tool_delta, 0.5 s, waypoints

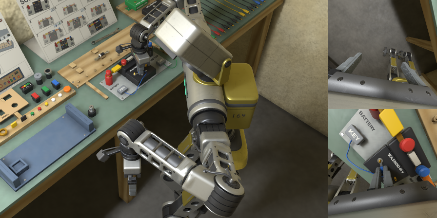R -50 1365 1362, 2 100 0, -37 0 93, 8. L -50 1164 718, 0 100 0, -5 0 100, 110. Base. Camera 2279, 3 76 64, 100 -4 0

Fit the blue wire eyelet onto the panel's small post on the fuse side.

R503487501501499560492
